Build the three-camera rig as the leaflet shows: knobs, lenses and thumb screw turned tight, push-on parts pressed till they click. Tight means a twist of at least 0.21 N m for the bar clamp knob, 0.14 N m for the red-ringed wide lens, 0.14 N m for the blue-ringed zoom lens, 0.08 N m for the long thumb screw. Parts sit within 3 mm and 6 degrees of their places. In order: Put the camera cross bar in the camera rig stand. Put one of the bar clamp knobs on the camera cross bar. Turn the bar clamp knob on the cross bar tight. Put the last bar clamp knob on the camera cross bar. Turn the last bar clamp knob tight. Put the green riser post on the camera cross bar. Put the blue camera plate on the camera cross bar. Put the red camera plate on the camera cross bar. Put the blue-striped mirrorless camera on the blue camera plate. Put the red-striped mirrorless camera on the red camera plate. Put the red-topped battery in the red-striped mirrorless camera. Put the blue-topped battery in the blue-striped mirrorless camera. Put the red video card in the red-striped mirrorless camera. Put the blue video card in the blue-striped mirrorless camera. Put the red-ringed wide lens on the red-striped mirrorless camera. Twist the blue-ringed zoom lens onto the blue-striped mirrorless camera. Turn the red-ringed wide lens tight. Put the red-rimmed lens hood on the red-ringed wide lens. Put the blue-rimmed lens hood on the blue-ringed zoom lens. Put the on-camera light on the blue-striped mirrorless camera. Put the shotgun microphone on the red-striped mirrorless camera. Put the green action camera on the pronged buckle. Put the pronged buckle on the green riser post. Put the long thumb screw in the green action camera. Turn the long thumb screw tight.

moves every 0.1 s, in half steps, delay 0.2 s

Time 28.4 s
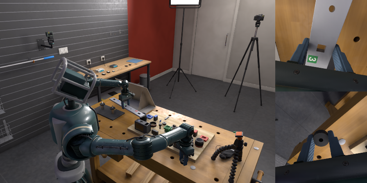C524 R558708464501600499464501593029e502644417 L466711634500600501425501434050e396649626

B470519507
L502496498 B477514505
B485510504
hold
B498505505
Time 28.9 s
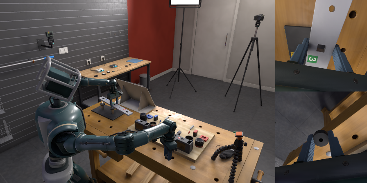C524 R539708473501600499462501592029e482644425 L442711640500600501427501432050e369649631

B497510514
B493519524
B491526533
B490530537
B490529536
